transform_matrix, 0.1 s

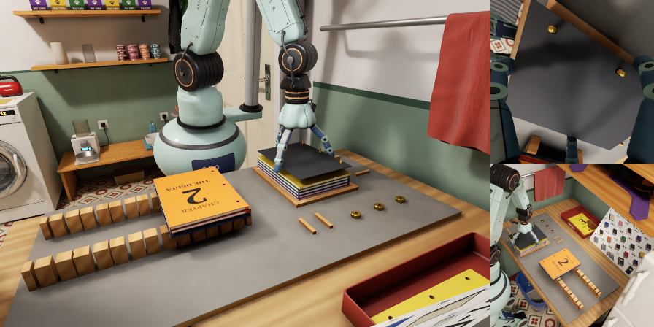R 280 160 64, -1 1 -100, 100 1 -1, 142, tips 0 -87 143, 80 45 140, -82 46 139. Base. Camera 884 -243 363, -84 36 -40, 41 91 -4
matrix: -0.006 1.000 -0.006 0.280 1.000 0.006 0.010 0.160 0.010 -0.005 -1.000 0.064; gripper: 0.142; thumb: 0.000 -0.087 0.143; index: 0.080 0.045 0.140; middle: -0.082 0.046 0.139
base: 0.000 0.000 0.000

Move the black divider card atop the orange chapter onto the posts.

matrix: -0.006 1.000 -0.005 0.280 1.000 0.006 0.010 0.160 0.010 -0.005 -1.000 0.059; thumb: 0.000 -0.084 0.144; index: 0.067 0.043 0.145; middle: -0.068 0.042 0.145
